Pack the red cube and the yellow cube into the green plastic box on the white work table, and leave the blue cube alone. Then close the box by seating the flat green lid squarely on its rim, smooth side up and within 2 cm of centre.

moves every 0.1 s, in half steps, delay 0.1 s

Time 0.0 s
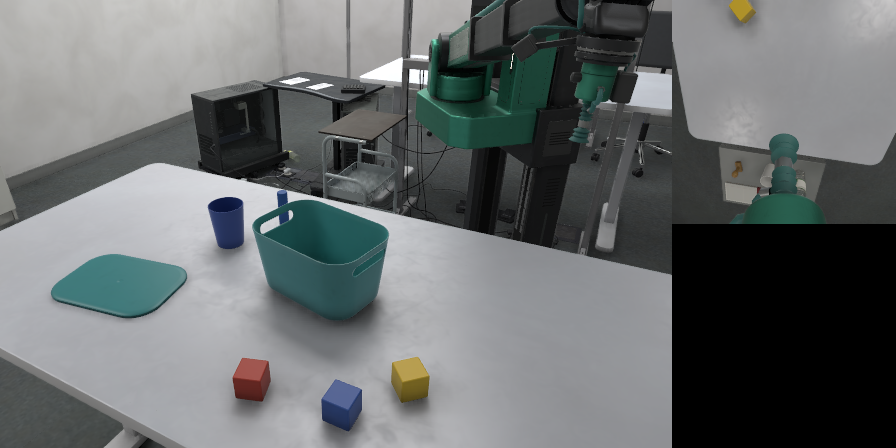C529 R578557404491599493515508599040e584516431

hold
R487506499494500500500
R470516498485502500500
R449528497477504500500
R432536494469506502500
R421544492463508502500
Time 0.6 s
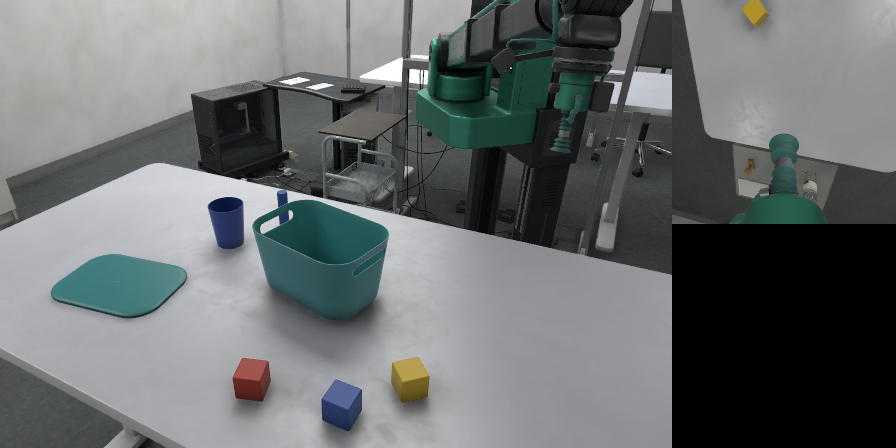C529 R571561403490598481517520597040e579519435

R417544494461508502500
R415544494459508503500
R417546492461510502500
R412548491465510501500
R406552490471512502500
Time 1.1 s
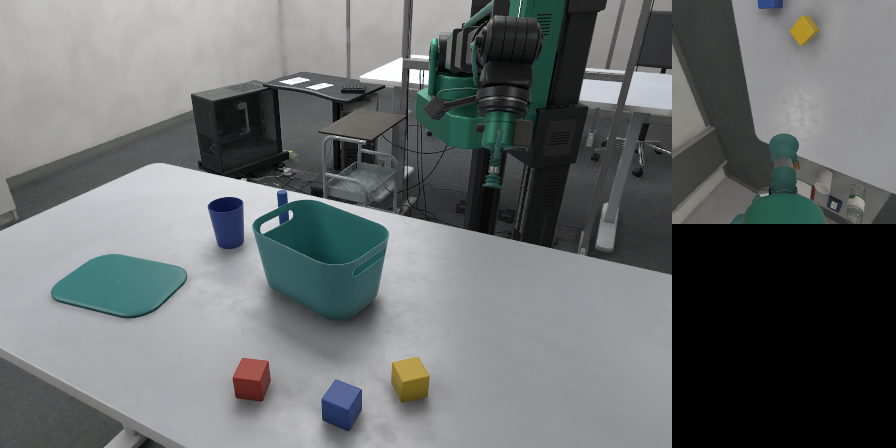C529 R549573401485586451523551583040e562535448

R400554492481514499500
R402554491490514494500
R400554490496514493500
R400554490496514495500
R402554489498514494500
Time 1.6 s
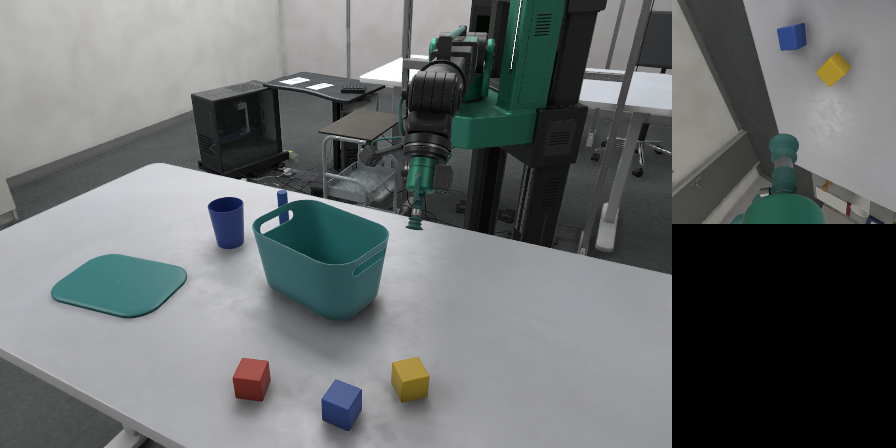C529 R523588399481579442535560572040e541550451

R400556490498516494500
R402558489496516495500
R404558489497514497500
R403558487499514496500
R403562485501514496500
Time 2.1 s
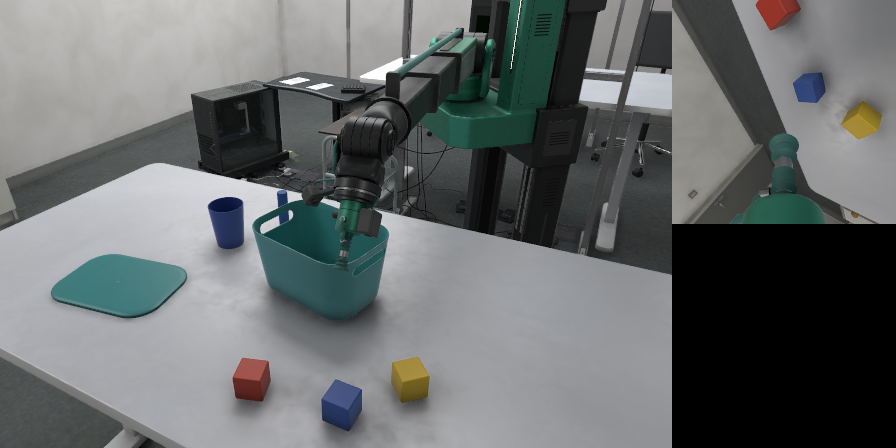C529 R497603396477579443546560565040e520564448

R407564484511512493500
R412562482522512490500
R422556482529510486500
R436548484531508483500
R451542486525506487500
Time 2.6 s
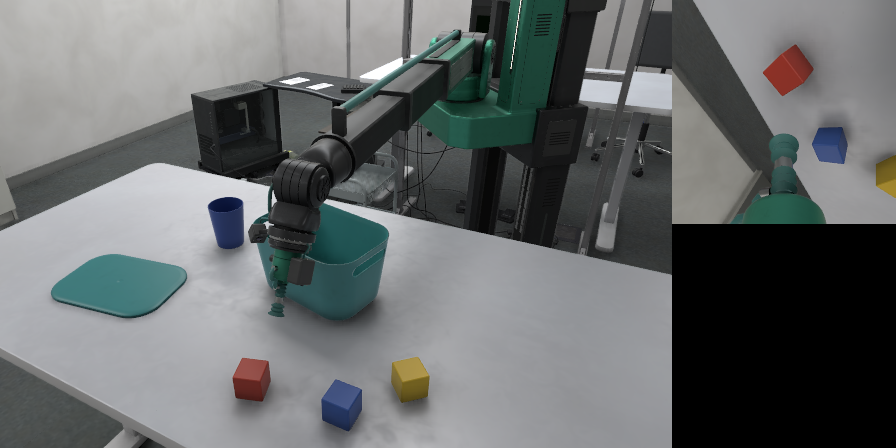C529 R474619392480589459558545568040e497574436

R463538487515504494500
R476526490506502498500
R489510497502500499500
hold
hold
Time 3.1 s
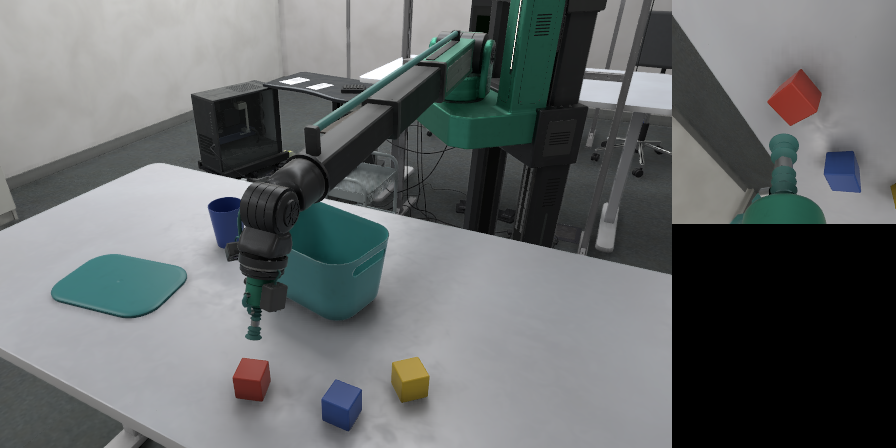C529 R467625390483593468562535571040e487579427

R500502500502500499460
R495518497512500492500
R492534492524500487500
R489542491531500485500
R492540492531500485500
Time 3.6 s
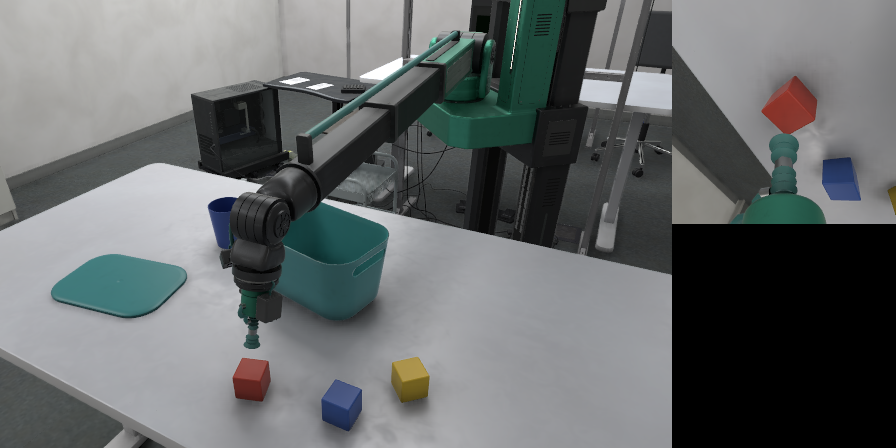C529 R466630389489597479563523574000e484581423

R495538495529500486500
R498536499524500487500
R500532500514500492500
R500522500
R500512500
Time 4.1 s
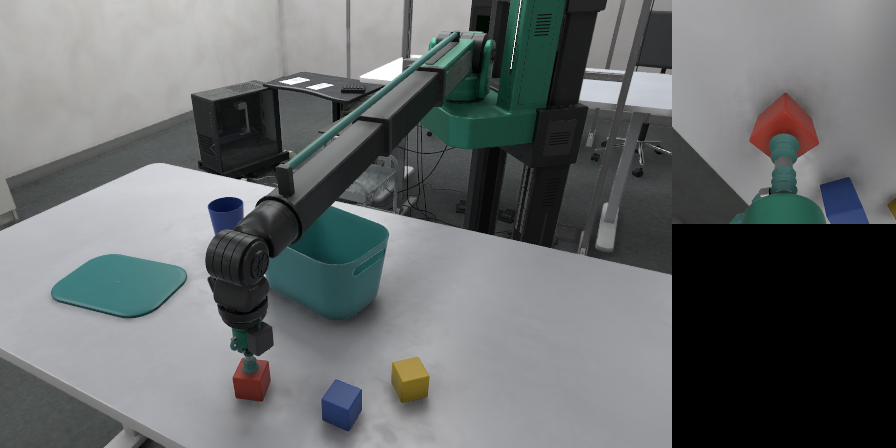C529 R465639388499600498565502576000e477588411

R500502500
R500488500498500501500
R501468502495500504500
R501446504486500508500
R502436508476500513500
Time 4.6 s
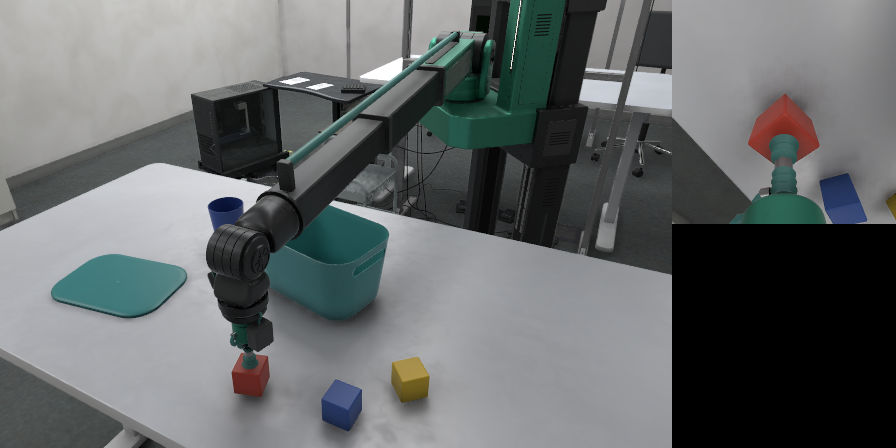C529 R465636388498600496565505576000e477587412

R506436513471500514500
R507440519471500514500
R508446521475500513500
R507456519480500510500
R503472512487500506500
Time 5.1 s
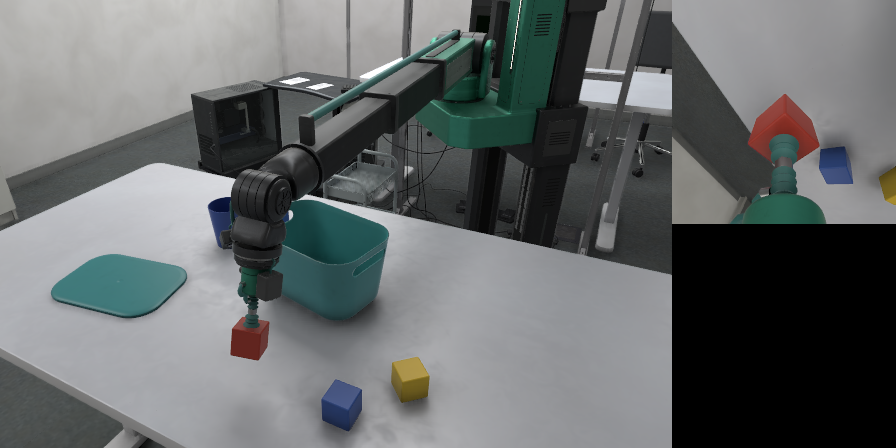C529 R467620392486595473562530572000e485574426

hold
R500500500
hold
R501498502
R504486515495502504500
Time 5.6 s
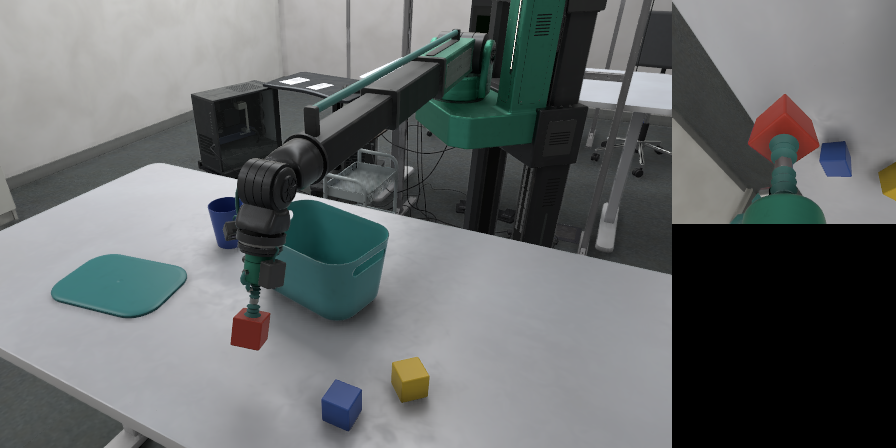C529 R467618393484594469562534571000e486572430

R508474531487506506500
R515462548477510508500
R518454559469514508500
R521448569471516506500
R523444577475518501500
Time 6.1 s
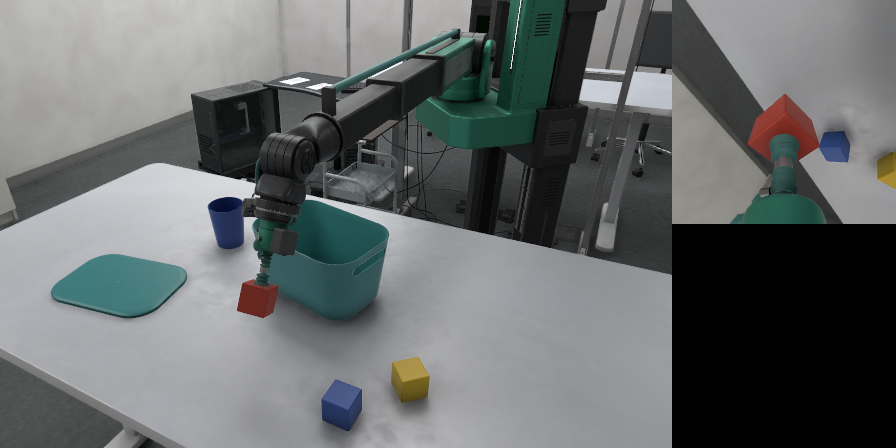C529 R470609404476586455565549558000e493568445

R524444579494520491500
R521448577509522481500
R519454571521520478500
R519460569525518477500
R519466571527518476500
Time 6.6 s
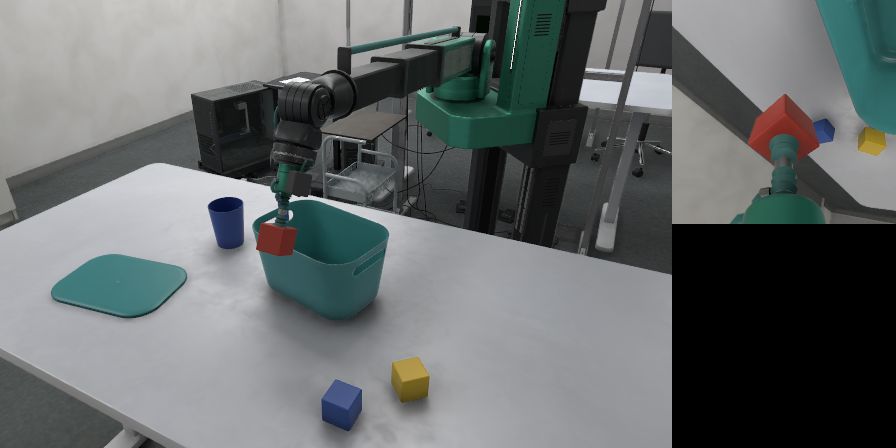C529 R476596424478590462580539546000e499556463

R520472573527520478500
R522486575528520480500
R523500577528518480500
R521520569528514482500
R518534559526512482500
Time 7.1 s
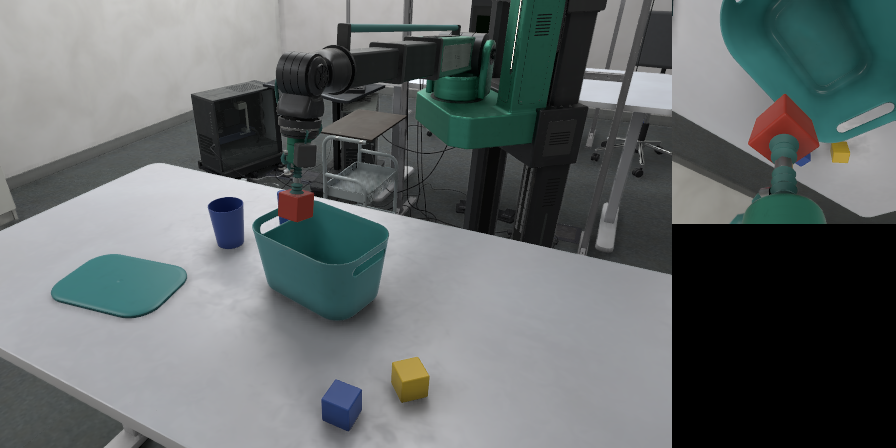C529 R482592443492599487592512538000e499547470

R512540544520510488500
R508536531512506492500
R505522517
hold
hold
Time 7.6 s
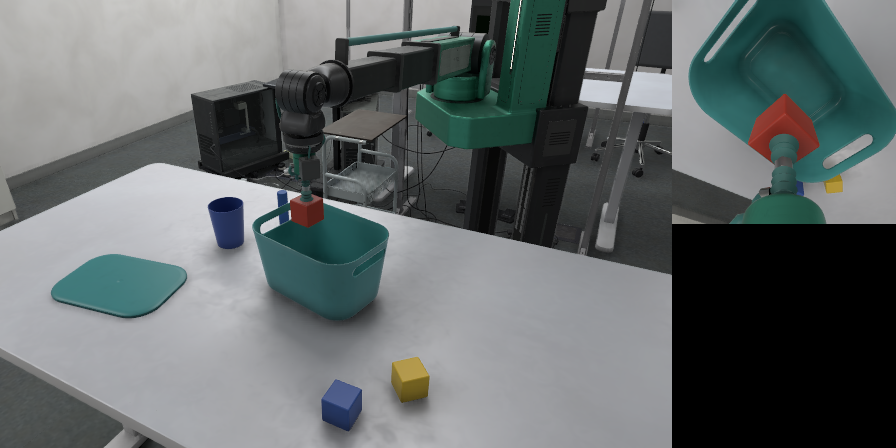C529 R485600452500600500594500533000e498554473

hold
R498530499
R497562497
R497588497
R499598498
R501604502
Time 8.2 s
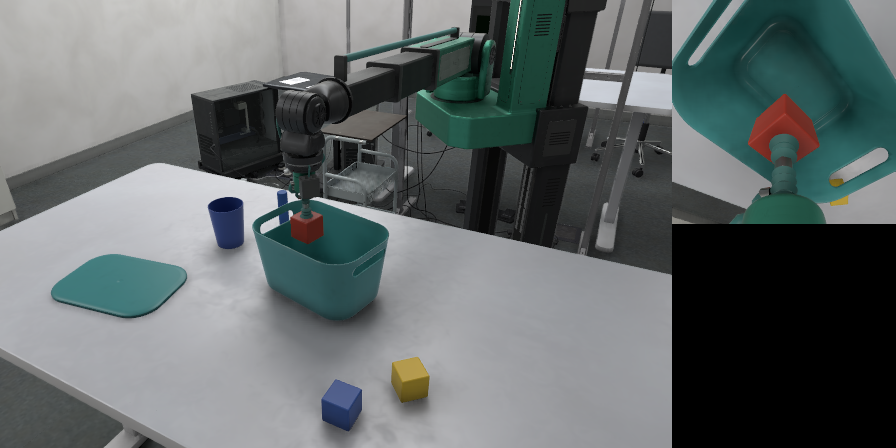C529 R485611451500600500594500533000e497563473

R500602500
R500588500
R500570500
R500550500
R500530500
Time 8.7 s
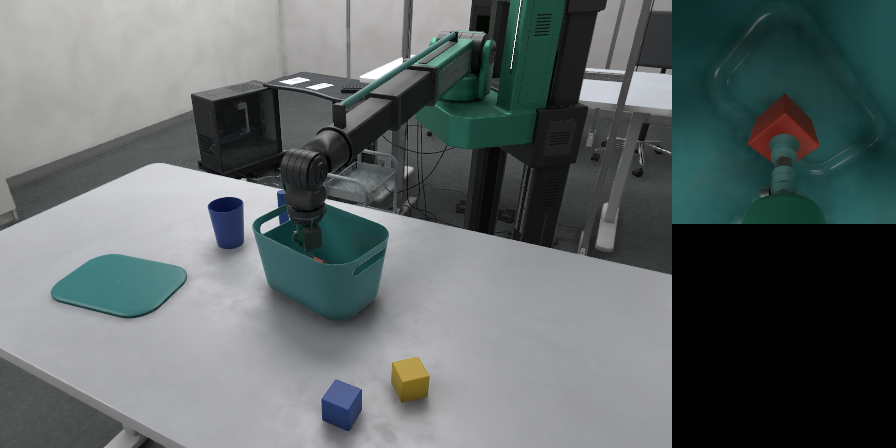C529 R485635451500600500594500533000e497585473

R500512500
hold
R500502500
hold
R500502500500500500530
R500500500
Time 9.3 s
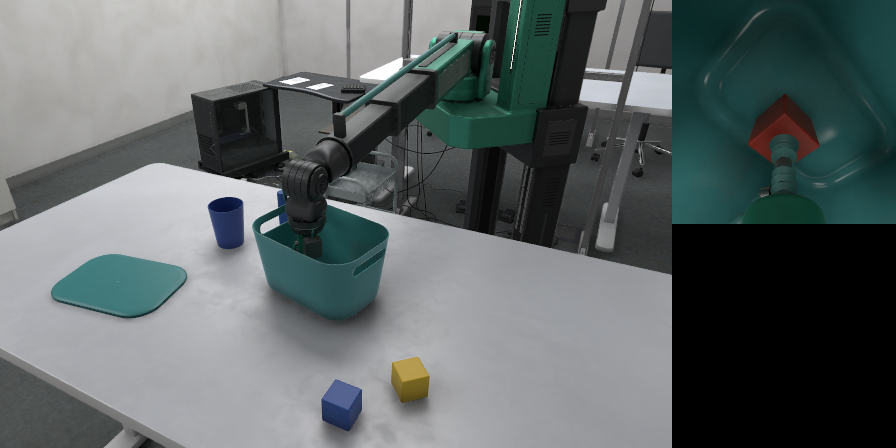C529 R485639451500600500594500533000e497588473

R500496500
R500474500
R501446502
R501418502496498501500
R501404498493496504500
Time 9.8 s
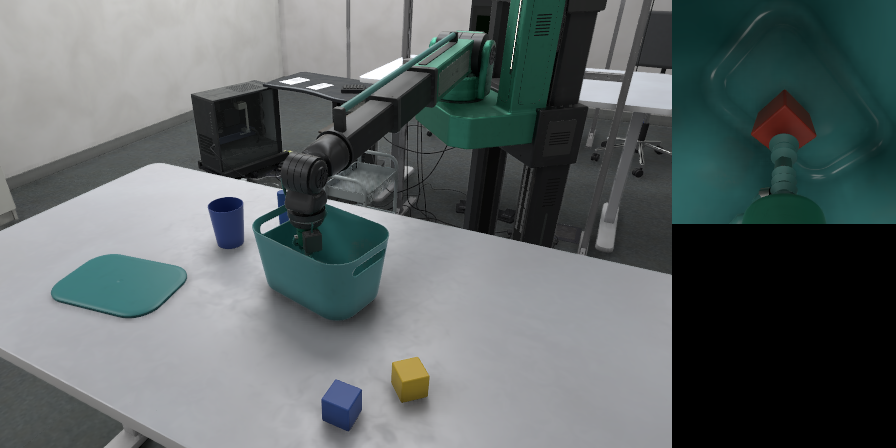C529 R485634451500600500594500533040e498583473

R508408492484492511500
R516422483475488515500
R528434472472484518500
R539444460472482518500
R546458450474480518500
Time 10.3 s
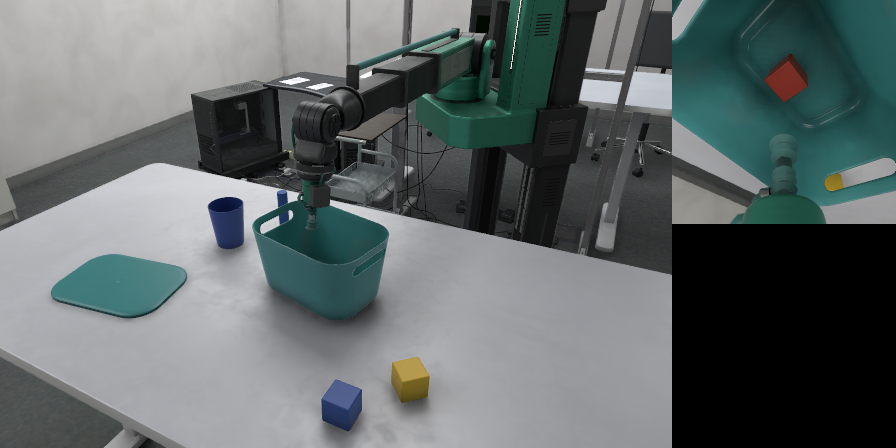C529 R488612448491598483590515540040e505565478

R550468447472480518500
R551478445472480518500
R553486444474480518500
R557494437474478518500
R558500432478476518500
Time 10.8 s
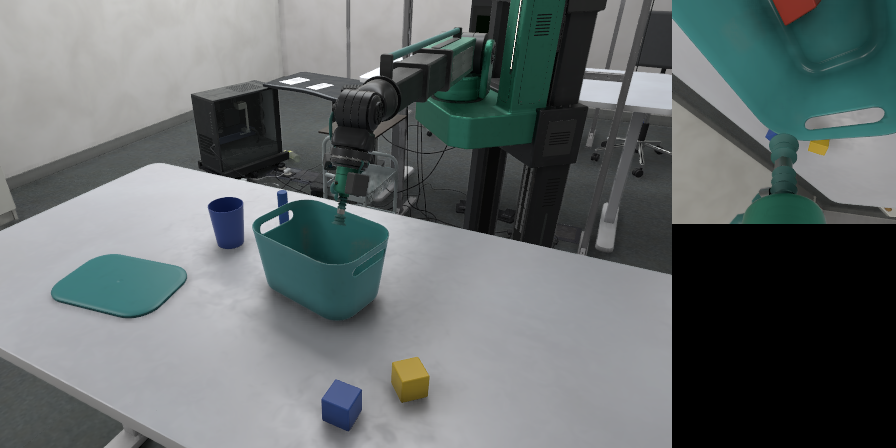C529 R501604434480589458578540548040e521562477

R562510425486474516500
R562520417494472514500
R557530414501474510500
R553538415508474508500
R546548419518476504500
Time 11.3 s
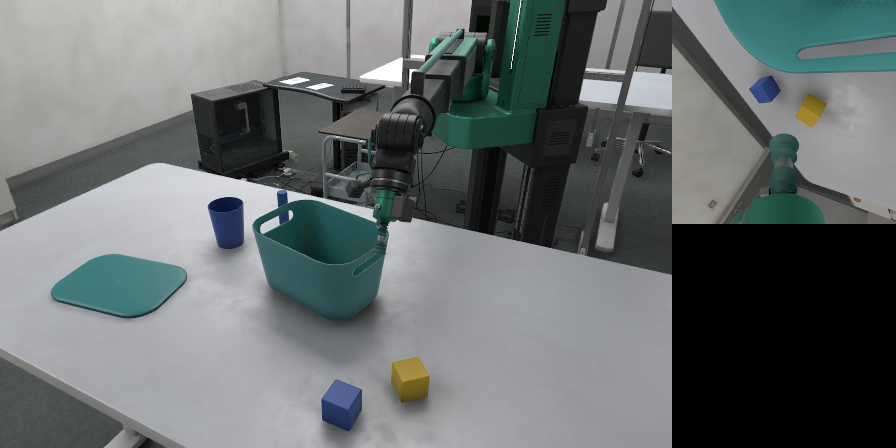C529 R516607414480581444559555559040e534568464

R537552430527480499500
R527548441532486495500
R520540453530488496500
R515536463520492497500
R511532470510496499500
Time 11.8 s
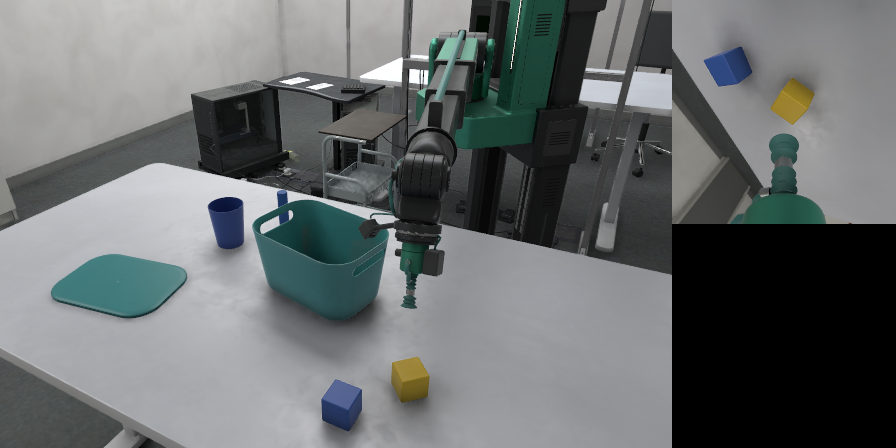C529 R525620396489591461547539579040e537575439

R506520484504498499500
hold
hold
hold
hold
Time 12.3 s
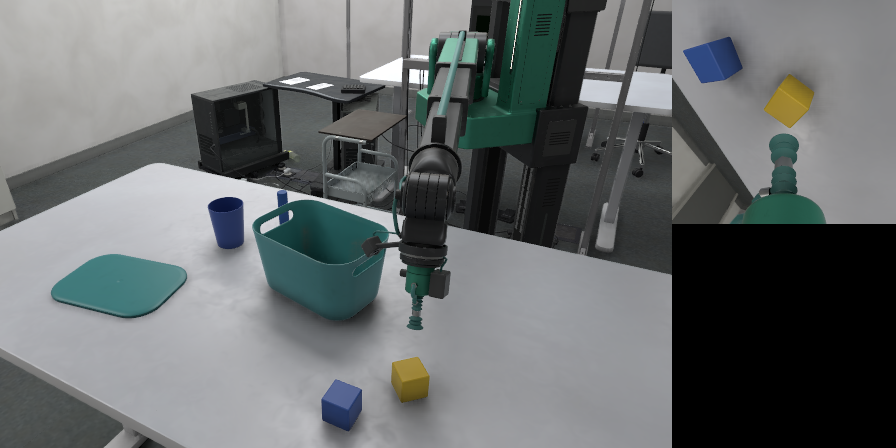C529 R527624392491593465546535582040e538578433

hold
R497518488514500496460
R494536479527500493500
R493546473535500491500
R494544479535500492500
R496542486533500493500
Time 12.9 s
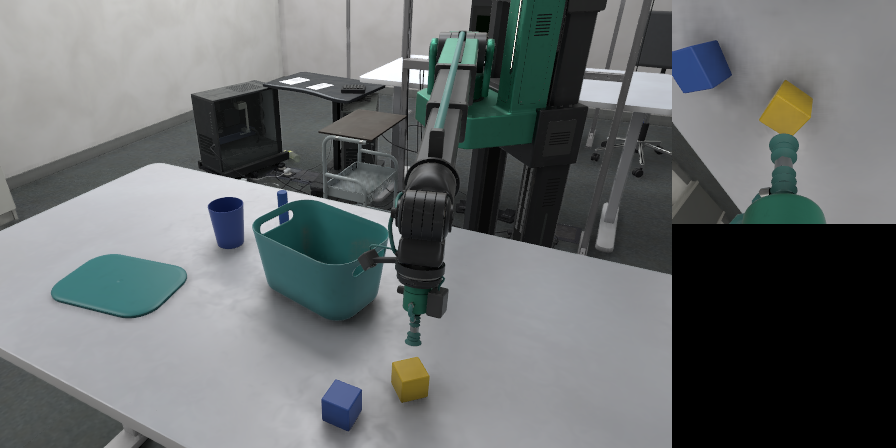C529 R526630388495598480547520586000e535581422

R499542490527500493500
R498536494517500495500
R500524500
R501512502502500499500
R501502502
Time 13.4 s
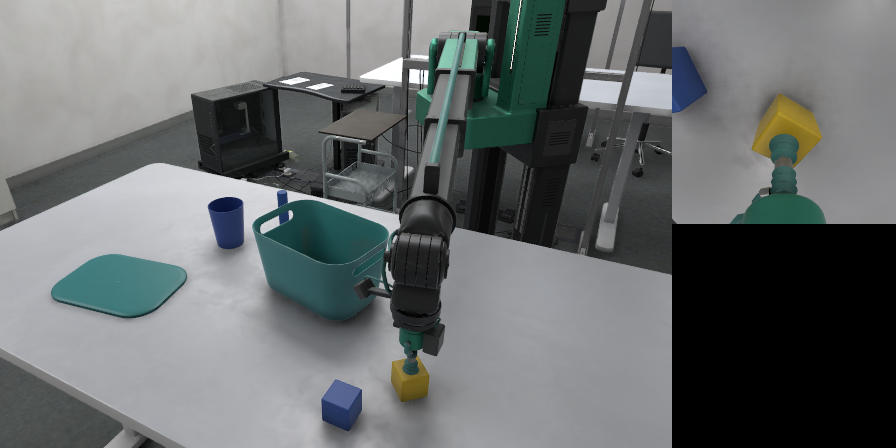C529 R525640386500600500548500588000e532589410

R500488500498500501500
R500468500494500502500
R499446502483500505500
R496436507473500507500
R494438514467500509500
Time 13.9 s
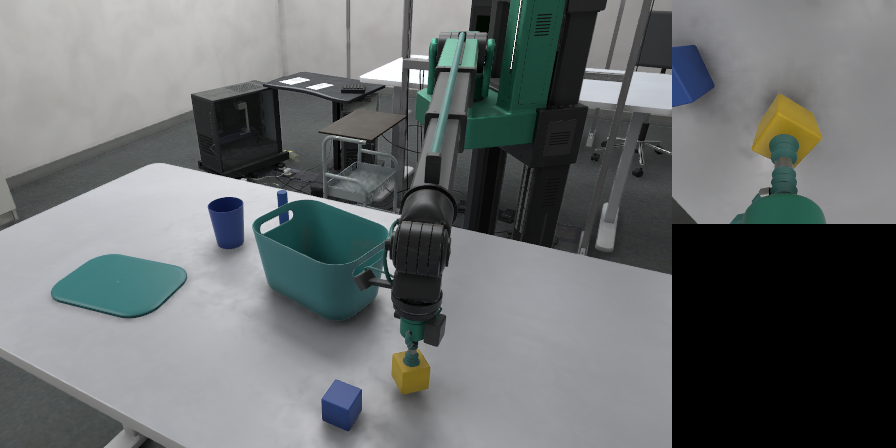C529 R525634386498600495547506588000e533584413

R490442517467500509500
R489448520471500508500
R490456517477500506500
R494474510486500504500
R497488503
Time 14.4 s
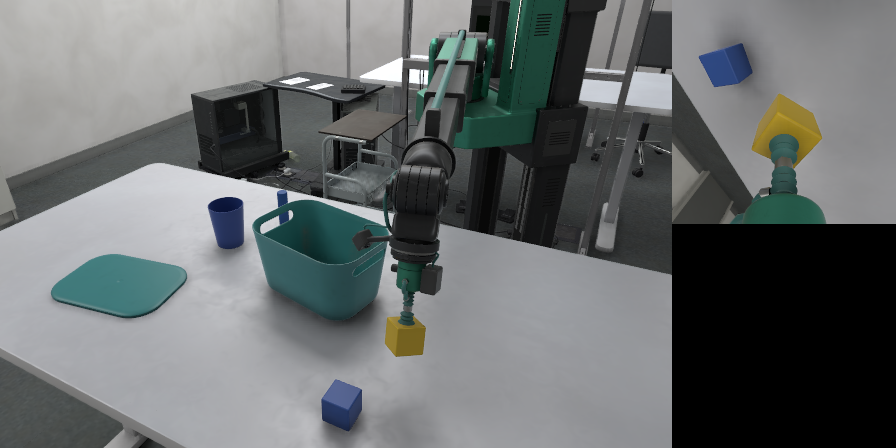C529 R523620391491595469546531583000e534573430

R498498501
hold
R499498502
R495488514495496504500
R489476528488494508500
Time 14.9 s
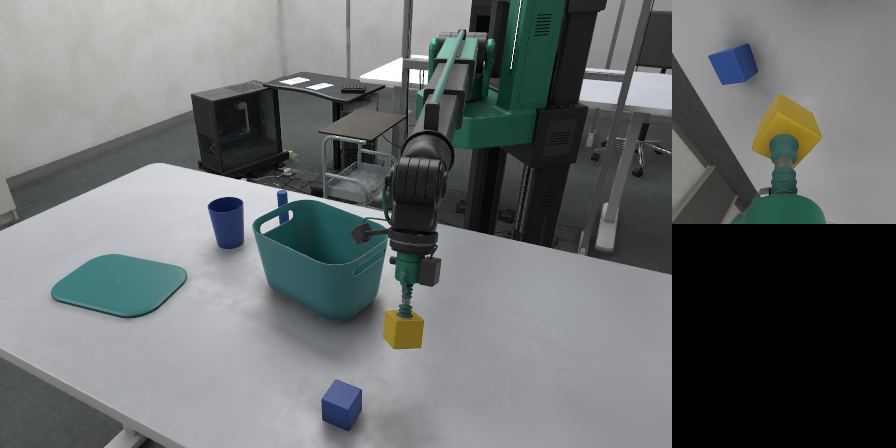C529 R522618391490594467546534582000e534572431

R483462544478490512500
R477452554476486517500
R474446565479482520500
R472442572487480520500
R471444570506478515500
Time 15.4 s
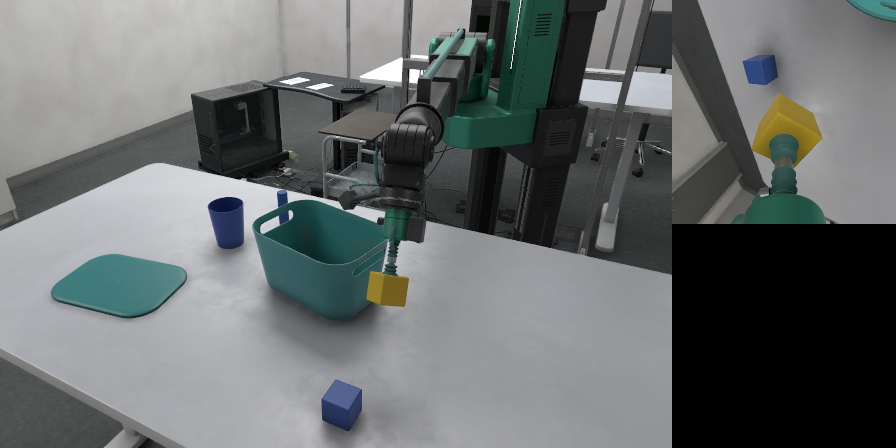C529 R517607405483585450530553579000e534567450

R472448566523478508500
R475456561530480504500
R475460561534480501500
R474464563533480499500
R474470565532480497500
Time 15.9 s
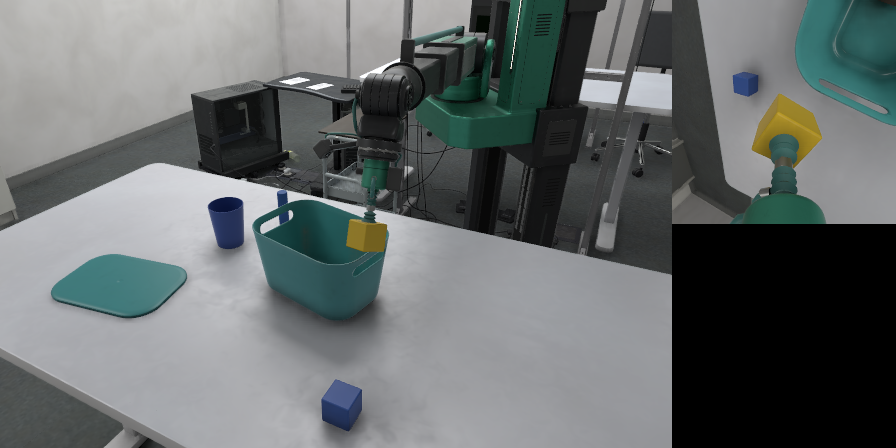C529 R511594422487593466510536593000e527553461

R472486572534480495500
R469500571533480493500
R474520563531482492500
R477534554528486490500
R484540542521490492500
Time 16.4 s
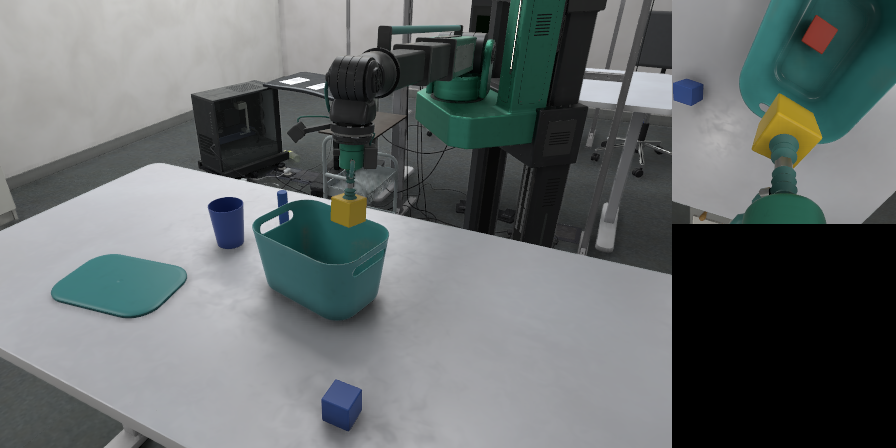C529 R504594439497600492494508600000e517548466

R489534528511494495500
R494522516506498498500
hold
hold
hold
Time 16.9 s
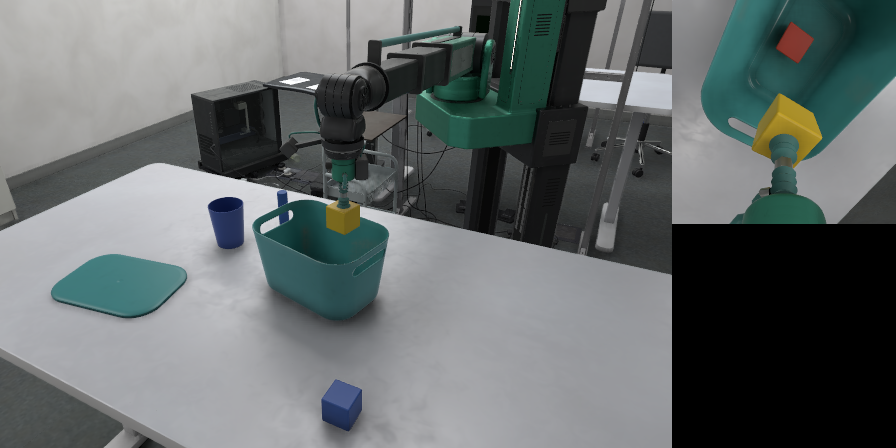C529 R502600445500600500491500600000e513554467

R500528500
R500560500
R499586498
R500600500
R500604500
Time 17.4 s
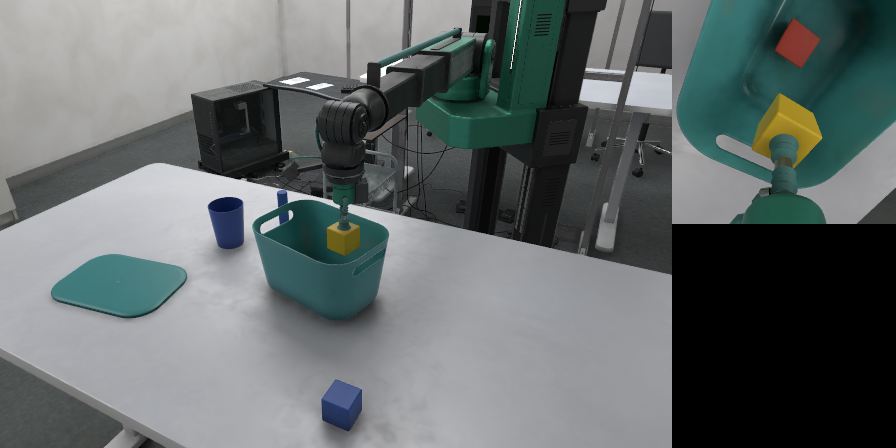C529 R502614444500600500491500600000e513563467

R500602500
R500588500
R500570500
R500548500
R500530500
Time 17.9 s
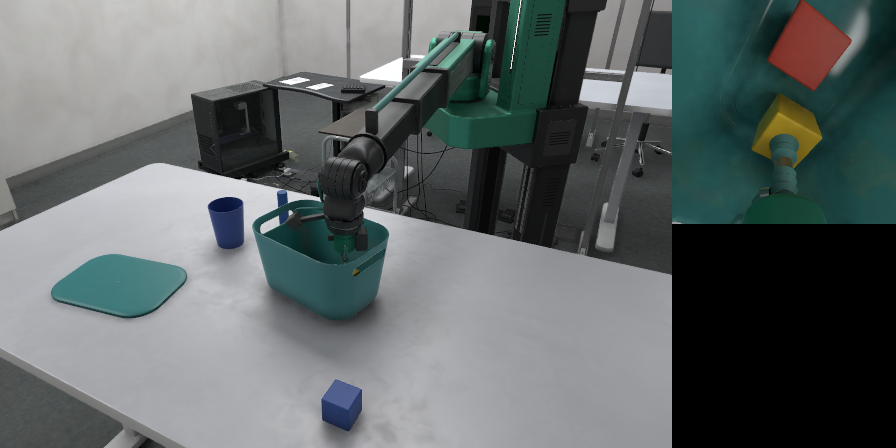C529 R502637445500600500491500600000e513585467

R500514500
hold
hold
R500500500500500500530
R500496500
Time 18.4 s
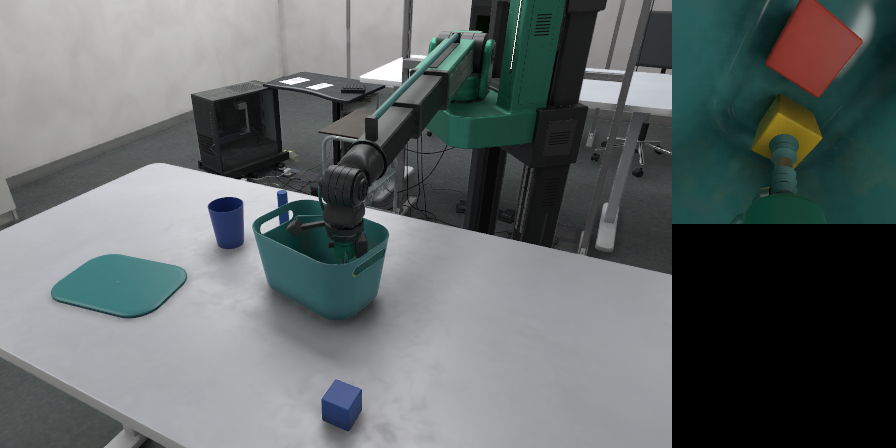C529 R502639445500600500491500600000e513588467

R500472500
R498442501
R499416502496500501500
R497400503491500505500
R485402506480500510500
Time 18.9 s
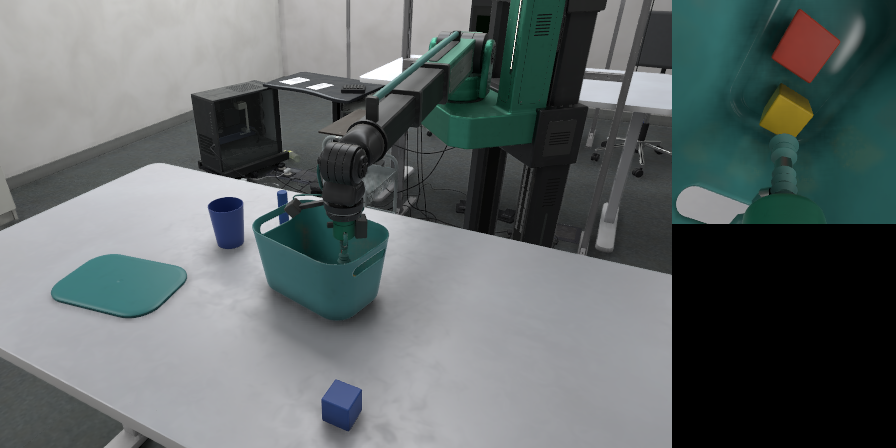C529 R501626445499600498491502600040e513579468

R469414508469500515500
R447428512465500518500
R430440517466500522500
R417460521467500524500
R409474523467500524500
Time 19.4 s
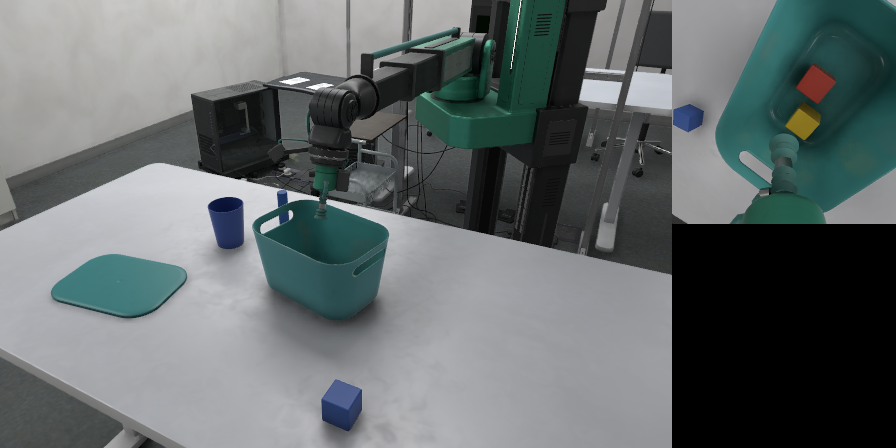C529 R489606448484595472489527596040e510562482

R401484523469500525500
R395492525474502526500
R391500528485502521500
R389508528494502514500
R389512526501502510500
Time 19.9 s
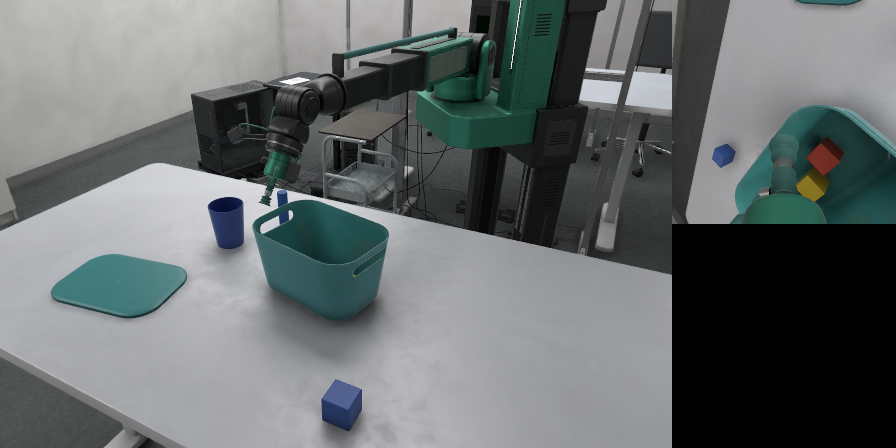C529 R463603455466582453482543588040e496564497

R387516525502502508500
R388518524504502507500
R388522522504504507500
R389526520504504507500
R391532517504502507500
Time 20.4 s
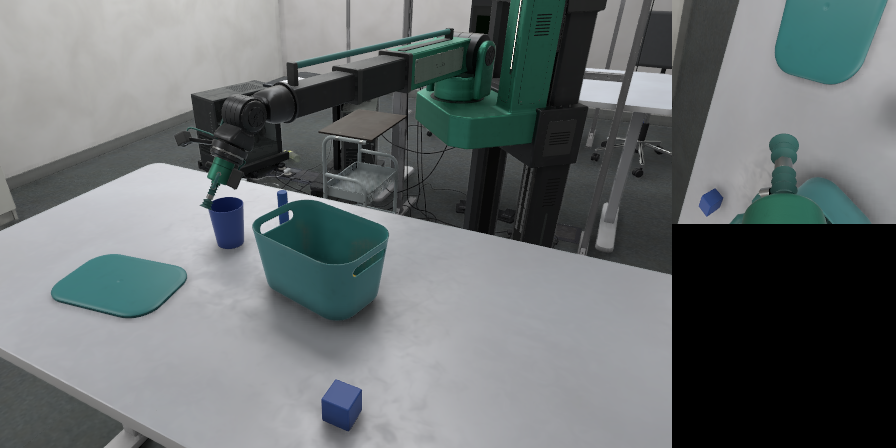C529 R433608461459580456481540590040e472569501

R394538514505502505500
R395542512507502502500
R397550509512502492500
R406554505521502484500
R419552501525500479500
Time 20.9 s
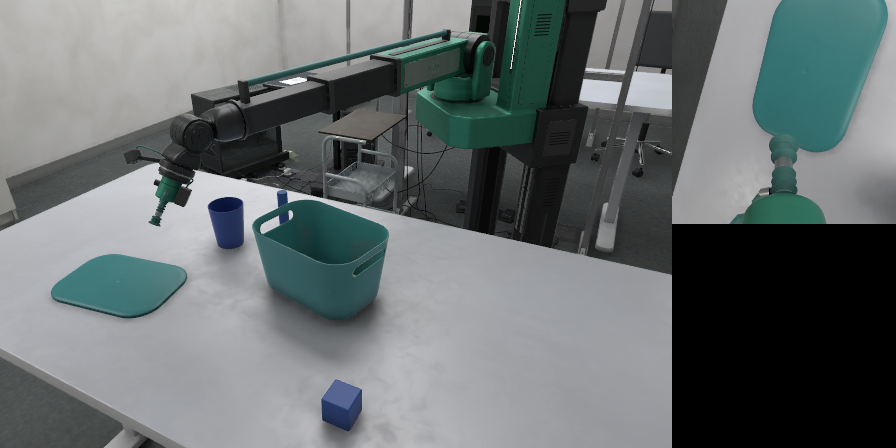C529 R406620465460584463483533593040e447577500

R435548499525500477500
R451540497518500483500
R462534496510500491500
R481520497
hold
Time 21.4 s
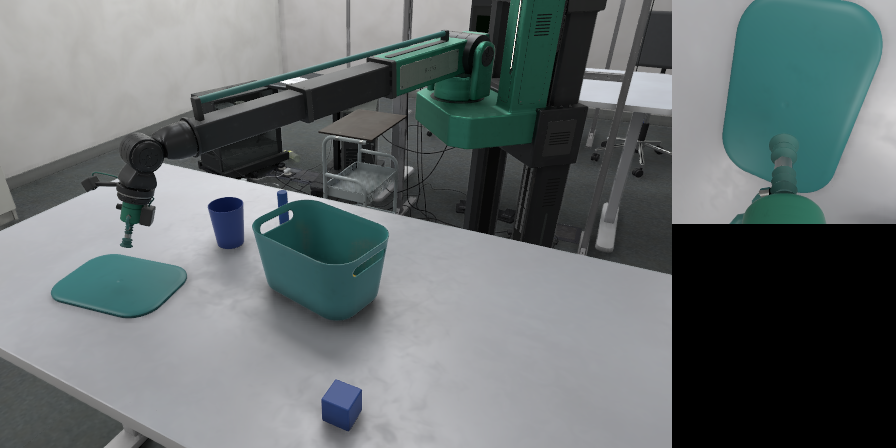C529 R391631464472593477487520597040e425583492

hold
hold
R500500500
R495512497504500493460
R487532489514500484500
R479548483520500476500
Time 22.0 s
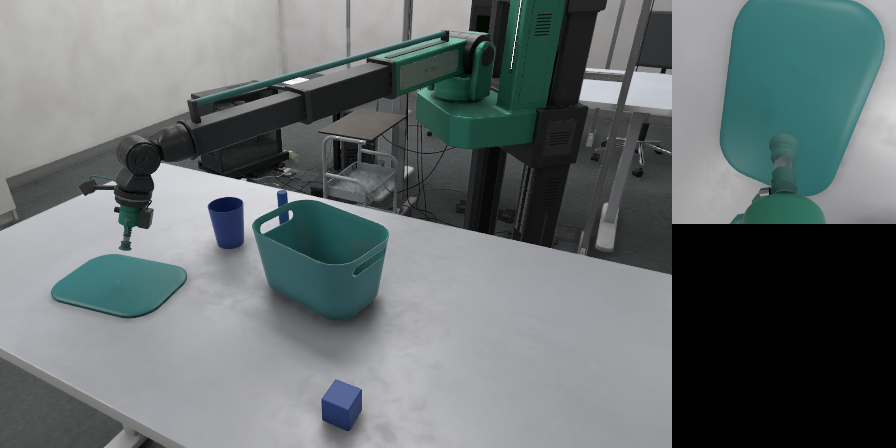C529 R391632464475595479487519597040e423584491

R478552481524500473500
R484548486524500473500
R489548491520500476500
R493544496514500482500
R498534499508500492500
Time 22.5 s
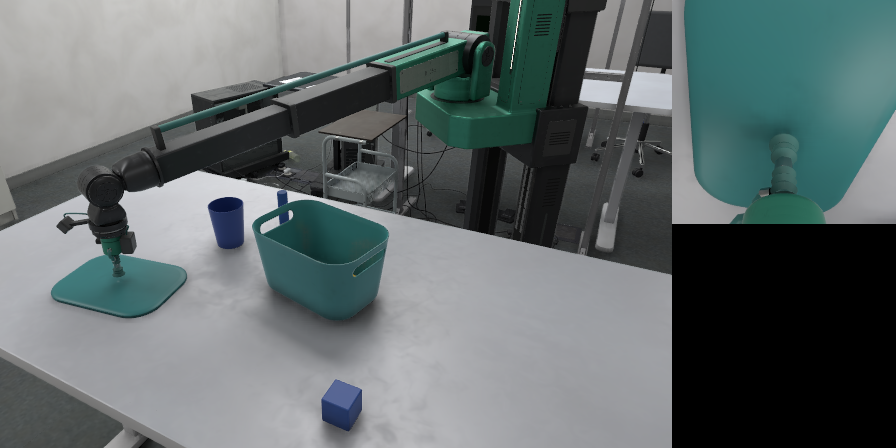C529 R386646460498600498490502599000e408593478

R500520500503500497500
hold
R500496500
R500478500499500502500
R502456499492500510500
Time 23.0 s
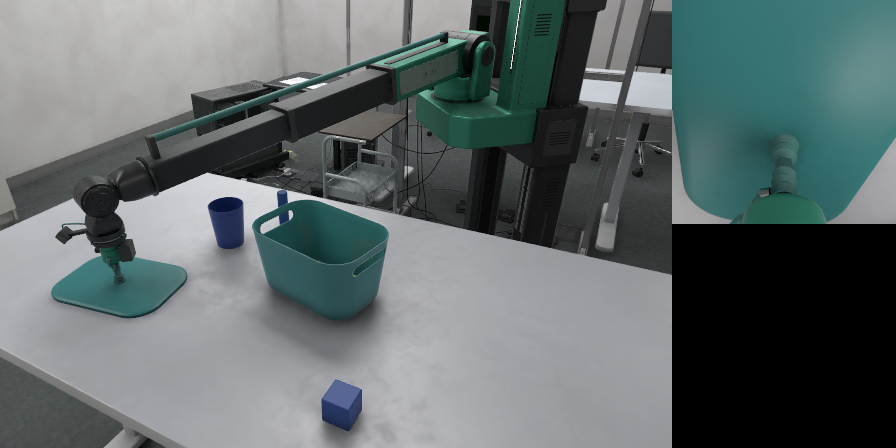C529 R386648460500600500490500599000e405597476

R506440500484500519500
R510436499479500522500
R516438500478500525500
R520444499478500525500
R522448498481500522500
